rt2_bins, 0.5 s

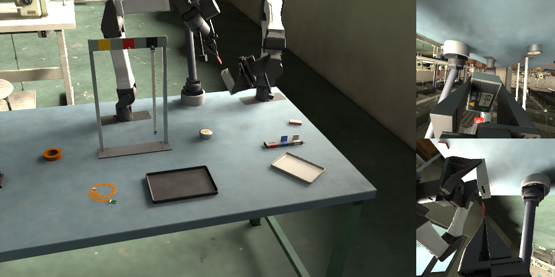R 139 40 257, -33 62 -71, -35 -78 -52, 1. L 176 108 124, -34 -82 -46, 90 -43 10, 55. Camera 1526 -534 814, -79 32 -52, 35 94 4

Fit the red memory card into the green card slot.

0 130 131 121 123 128 128 255 127 128 127 130 134 130 103
